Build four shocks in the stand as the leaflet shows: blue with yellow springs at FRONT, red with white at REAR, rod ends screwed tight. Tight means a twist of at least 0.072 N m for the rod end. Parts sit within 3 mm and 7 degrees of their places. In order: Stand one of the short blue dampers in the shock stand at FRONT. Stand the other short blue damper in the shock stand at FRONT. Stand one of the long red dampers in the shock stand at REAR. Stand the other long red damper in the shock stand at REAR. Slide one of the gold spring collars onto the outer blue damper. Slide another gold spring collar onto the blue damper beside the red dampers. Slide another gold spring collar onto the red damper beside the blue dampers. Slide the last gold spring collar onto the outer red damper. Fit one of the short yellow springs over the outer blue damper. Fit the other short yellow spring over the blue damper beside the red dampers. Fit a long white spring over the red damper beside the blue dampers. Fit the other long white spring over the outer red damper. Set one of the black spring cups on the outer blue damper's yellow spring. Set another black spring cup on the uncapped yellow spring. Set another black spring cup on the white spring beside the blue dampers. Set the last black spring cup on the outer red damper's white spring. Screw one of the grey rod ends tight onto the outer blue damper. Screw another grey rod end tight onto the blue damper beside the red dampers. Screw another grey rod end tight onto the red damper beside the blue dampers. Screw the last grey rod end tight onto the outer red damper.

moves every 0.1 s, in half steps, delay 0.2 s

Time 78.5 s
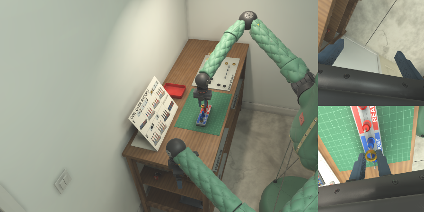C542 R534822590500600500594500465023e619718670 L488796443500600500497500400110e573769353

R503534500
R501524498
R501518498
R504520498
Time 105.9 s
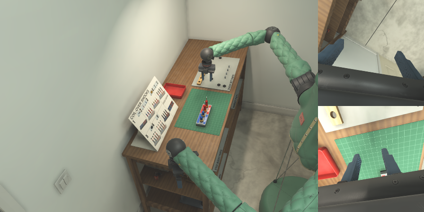C542 R550822661500600499594500465045e670766697 L489796443500600500497500400110e573769353

R518502605
R517500604
R516502601e507506501
R518502602e506502500
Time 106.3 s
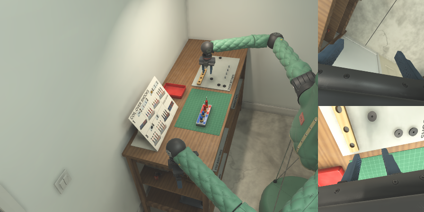C542 R553823681500600499594500465045e678779698 L488796443500600500497500400110e573769353

R518500602e500498500
R518498605e497494500
R516500601e493482502
R516500601
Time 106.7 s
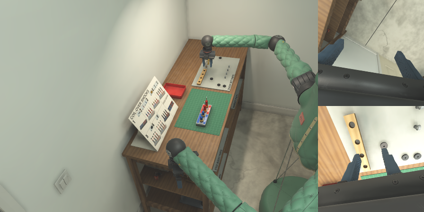C542 R557824707500600499594499465045e682784697 L488796443500600500497500400110e573769353

R514500591
R512496581
R511498570
R512502563
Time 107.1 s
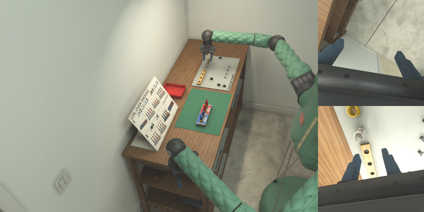C542 R560825729500600499594499465045e682784697 L488796443500600500497500400110e573769353

R512510560
R512516557
R507522541
R506524524
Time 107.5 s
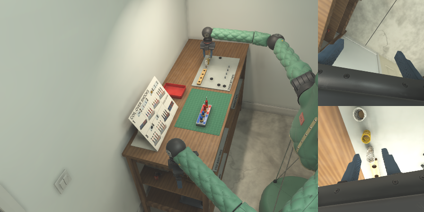C542 R562827742500600499594499465045e680781697 L488796443500600500497500400110e573769353

R505514510
hold
hold
hold
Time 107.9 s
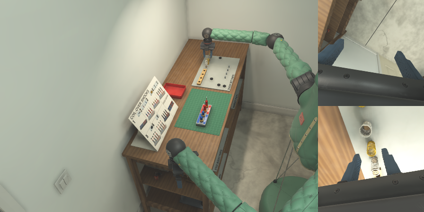C542 R563833749500600500594500465045e679780698 L488796443500600500497500400110e573769353

hold
hold
R504496495
R505494494
R504494495
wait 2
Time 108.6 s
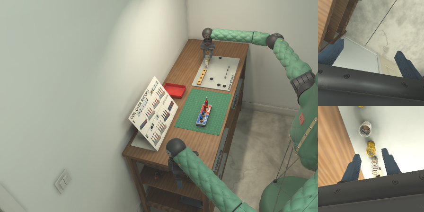C542 R563832748500600500593500465045e679780698 L488796443500600500497500400110e573769353

R503508497
R503520497
R504526498
R504526498
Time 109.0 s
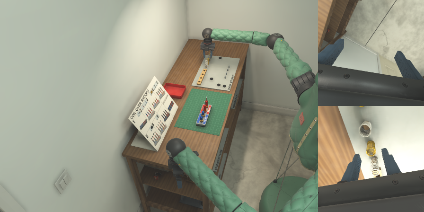C542 R563833748500600500593500465045e679780698 L488796443500600500497500400110e573769353

R504522498
R504512495
R504502495
hold
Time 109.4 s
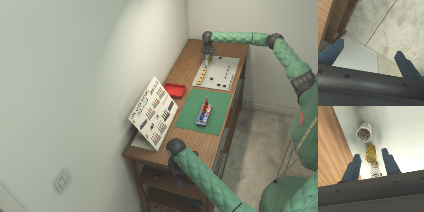C542 R563840748500600500593500464045e679780698 L488796443500600500497500400110e573769353

R503496497500500500460
R503496497500500500460
R503494497500500500460
R503494497502500501472
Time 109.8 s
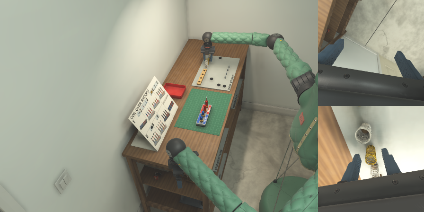C542 R563841748500600500593500464045e679780698 L489796443500600500497500400110e573769353

hold
hold
hold
hold
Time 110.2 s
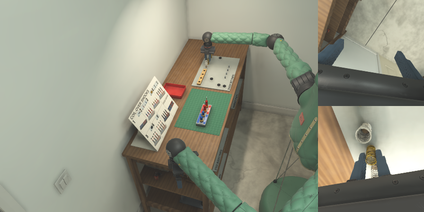C542 R563841748500600500593500464021e680781698 L488796443500600500497500400110e573769353

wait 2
R505476497
R505454497
R504432495
R501416490
R496414471
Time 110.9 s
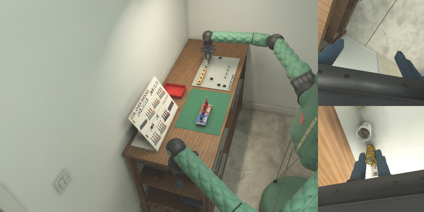C542 R563837748500600500593500464021e680782697 L488796443500600500497500400110e573769353

R492424448
R489440427
R486460415
R486476406e493480502
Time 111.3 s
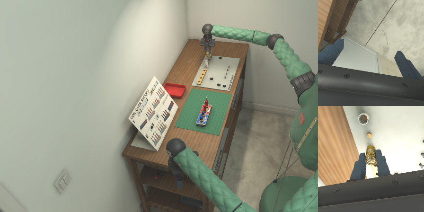C542 R561820742500600501593501464021e680781697 L488796443500600500497500400110e573769353

R484482402e493472502
R483488396e489474501
R482490392
R482492392
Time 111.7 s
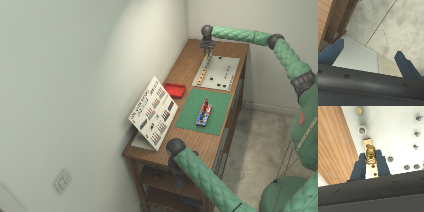C542 R558814723500600501593501464021e681781697 L488796443500600500497500400110e573769353

R481492389
R482492392
R481492389497500500500
R481492389
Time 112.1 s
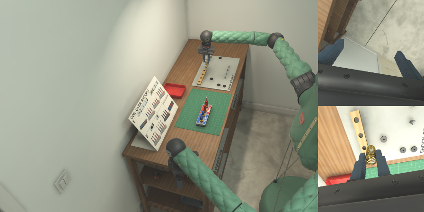C542 R554812703500600501593501464021e679778698 L488796443500600500497500400110e573769353

R481492389
R482492392
R480490391e447428491
R480490394e444430489
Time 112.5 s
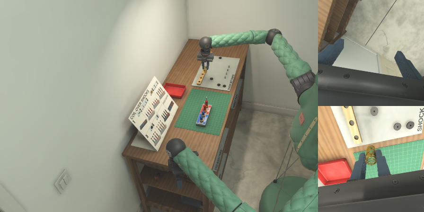C542 R549811676500600501593500464021e673769697 L488796443500600500497500400110e573769353

R482492392e439426485
R481492389e430424480
R480492391
R480492391
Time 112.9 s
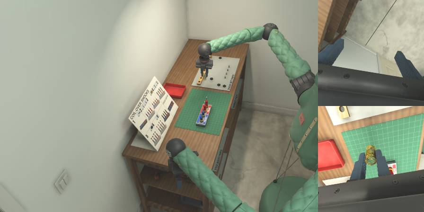C542 R545810656500600501593500464021e664756696 L488796443500600500497500400110e573769353

R481490389
R480492391e415434461
R480492394
R481492389
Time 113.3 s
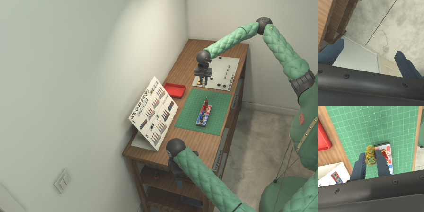C542 R540809629500600501593500464021e650741690 L488796443500600500497500400110e573769353

R480490391
R484490399e415454448
R484492410
R487496426
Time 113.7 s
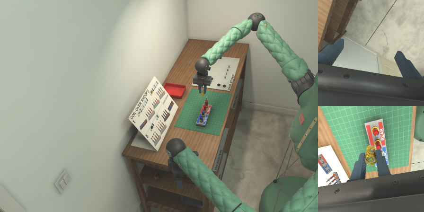C542 R535808606500600501593500464021e634727681 L488796443500600500497500400110e573769353

R489498433
R491502437
R491510440
R492520454
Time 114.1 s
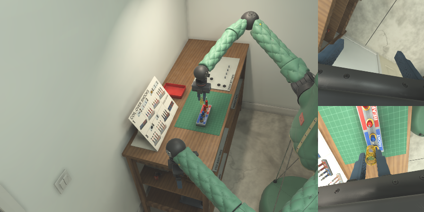C542 R532808589500600500593500464021e622720672 L488796443500600500497500400110e573769353

R495526472
R499518489
R503504497
hold
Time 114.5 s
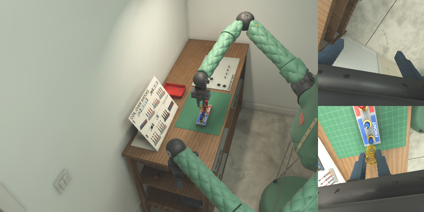C542 R530812578500600500593500464021e613717666 L488796443500600500497500400110e573769353

hold
hold
hold
R502498501
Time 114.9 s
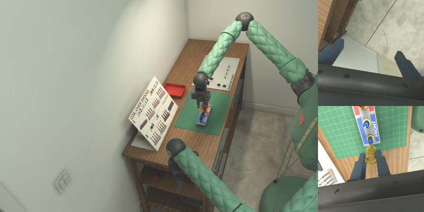C542 R530813578500600500593500464021e613717666 L489796443500600500497500400110e573769353

R500498503
hold
hold
hold
R503512500e481518497
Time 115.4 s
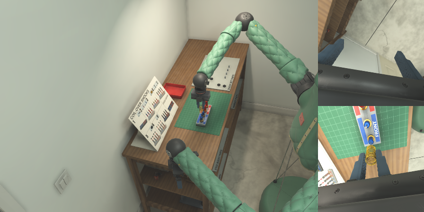C542 R529813578500600500593500464021e613717666 L488796443500600500497500400110e573769353

R504526501e478518495
R503538503e475518492
R502542501
R501536498
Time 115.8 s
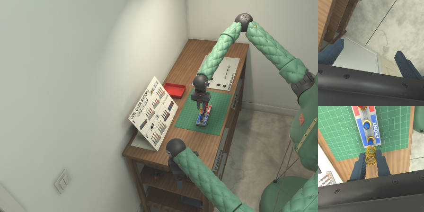C542 R530817579500600500593500464021e612719666 L488796443500600500497500400110e573769353

R501524498
R504518498
R504518498
R503522500
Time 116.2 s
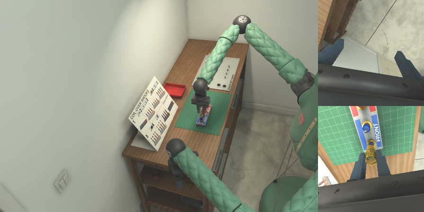C542 R529825579500600500593500464021e609722666 L488796443500600500497500400110e573769353

R502526501
R502522501
R501516498
R501506498
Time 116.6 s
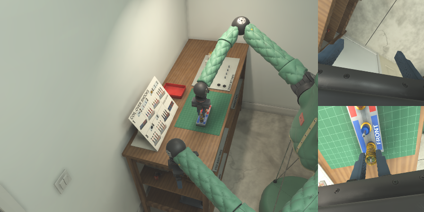C542 R530831579500600500593500464021e608723665 L488796443500600500497500400110e573769353

hold
R503498500
hold
R503498500500500500523
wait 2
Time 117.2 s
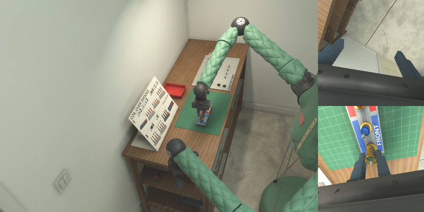C542 R530832579500600500593500464021e607724665 L488796443500600500497500400110e573769353

hold
hold
hold
R503478500
R503456503
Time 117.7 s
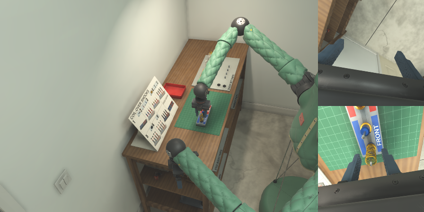C542 R530833579500600500593500464044e607724665 L488796443500600500497500400110e573769353

R505438515e516494509
R510428532e531498519
R516440558
R519462579
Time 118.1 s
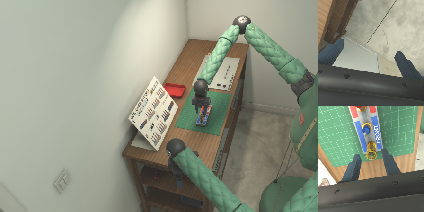C542 R530825580500600500593500464044e611722667 L488796443500600500497500400110e573769353

R523480590
R521492592
R522498595e554544541
R523500599e557552541
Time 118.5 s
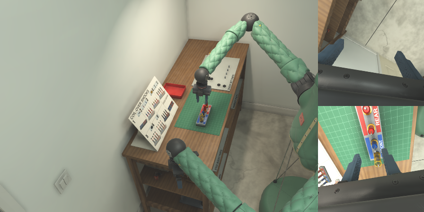C542 R534815596500600500593500464044e626725677 L489796443500600500497500400110e573769353

R525504603e560554538
R527504607
R527504607
R525502603
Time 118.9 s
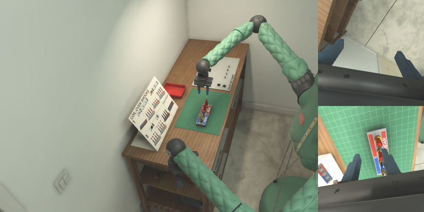C542 R538816618500600499593500464044e643737687 L488796443500600500497500400110e573769353

R525504606
R527504607
R527504607
R525502606
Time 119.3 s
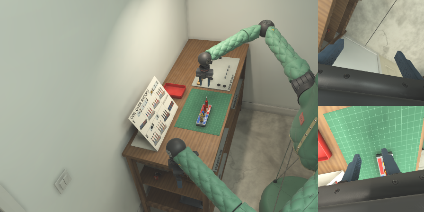C542 R544818642500600499593500464044e659752694 L489796443500600500497500400110e573769353

R525502606
R525502606
R525502606
R525500603
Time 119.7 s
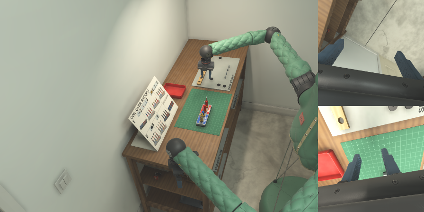C542 R549819666500600499593500464044e672768697 L489796443500600500497500400110e573769353

R525502606e516526500
R527502607e516512500
R525502606e508508499
R525500606
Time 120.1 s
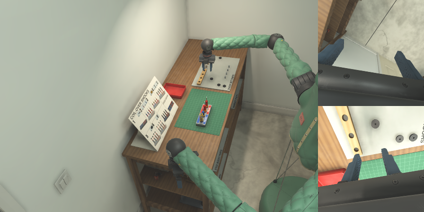C542 R553821687500600499593500465044e680782697 L488796443500600500497500400110e573769353

R524500605
R524500607
R525500606
R525498606
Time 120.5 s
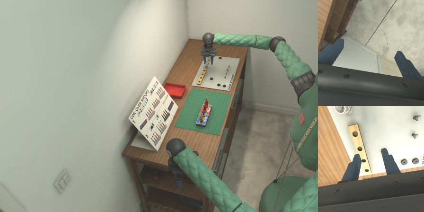C542 R559822711500600499593500465044e684787697 L488796443500600500497500400110e573769353

R524498607
R524498605
R522498598
R520498588
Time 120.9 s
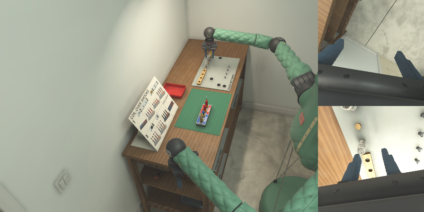C542 R565824737500600499593500465044e684788697 L489796443500600500497500400110e573769353

R519498577
R517500570
R516506564
R513510556
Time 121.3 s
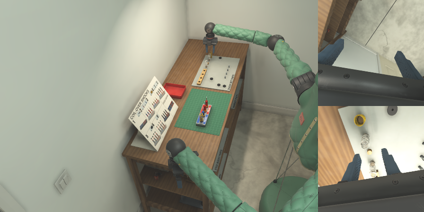C542 R569826757500600499593499464044e680783697 L488796443500600500497500400110e573769353

R512520542
R509524526
R507514511
hold
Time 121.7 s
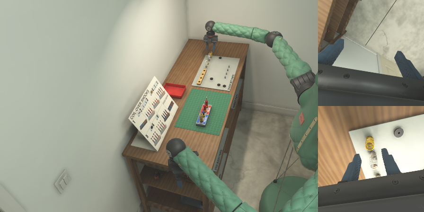C542 R572830770500600499593500464044e676775698 L488796443500600500497500400110e573769353

R505494494
hold
R504498495
R504508495
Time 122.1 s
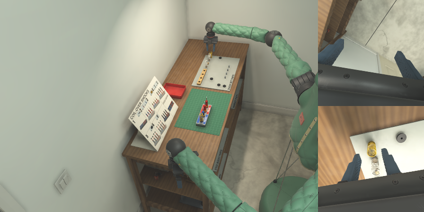C542 R572833772500600500593500464044e675774698 L488796443500600500497500400110e573769353

R505518494
R504524493
R504526493
R505520494
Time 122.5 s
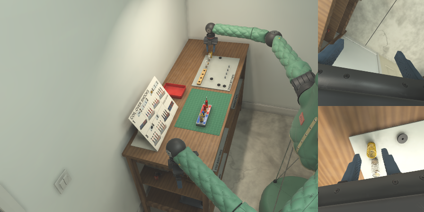C542 R572835772500600500593500464044e675775698 L488796443500600500497500400110e573769353

R507510495
R507502495
hold
R504494495500500500460
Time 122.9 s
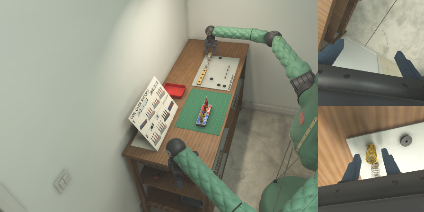C542 R572841771500600500593500464044e675775698 L488796443500600500497500400110e573769353

R504494495500500500460
R505494494500500500460
R507496495500500500466
hold
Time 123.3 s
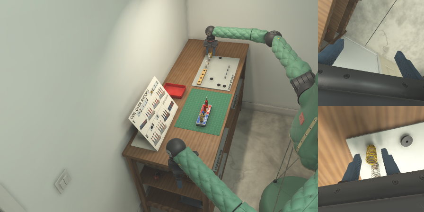C542 R572841771500600500593500464044e675774698 L489796443500600500497500400110e573769353

hold
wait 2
R504476495
R504454495
R505430494
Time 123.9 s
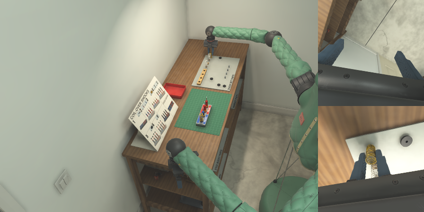C542 R572841771500600500593500464021e675775698 L488796443500600500497500400110e573769353

R505414488
R499412467
R493424447
R490440426e507502501
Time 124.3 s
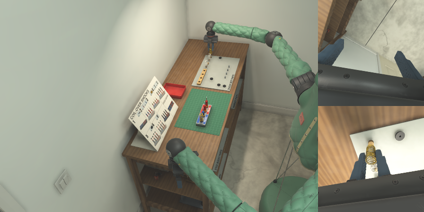C542 R572828771500600500593500464021e676776698 L488796443500600500497500400110e573769353

R486460412e510502501
R484478405
R482486398
R481488397
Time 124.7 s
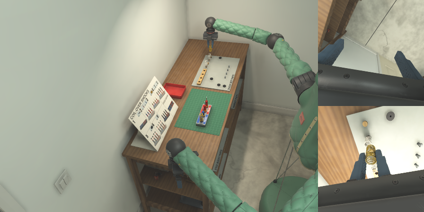C542 R569815757500600500593501464021e680781697 L488796443500600500497500400110e573769353

R480492394
R480492391
R480494391e493482502
R479494390e490476502
